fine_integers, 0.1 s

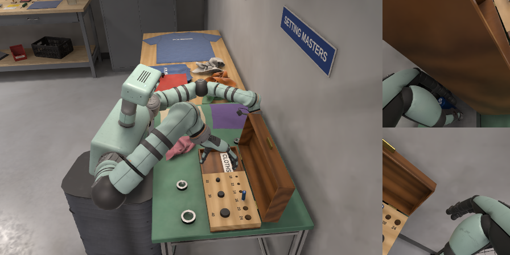R 496 -273 1198, 0 0 -100, 100 0 0, 81, tips 13 -10 103, 18 89 104, 3 90 105. L 651 216 906, -13 -16 -98, -78 63 0, 6, tips 13 -29 104, 18 -46 105, 4 -50 106. Base. Camera 539 -955 1847, -14 79 -60, 99 16 -2
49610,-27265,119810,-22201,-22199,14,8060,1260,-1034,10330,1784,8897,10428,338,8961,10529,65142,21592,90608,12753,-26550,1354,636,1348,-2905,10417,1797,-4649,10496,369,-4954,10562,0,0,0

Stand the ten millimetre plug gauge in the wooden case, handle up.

49622,-27261,119806,-22204,-22203,-9,8060,1258,-1031,10331,1785,8895,10429,337,8960,10529,65173,21610,91189,12752,-26548,1354,0,1405,-4121,10020,1702,-3942,10217,406,-4260,10267,-3,1,1
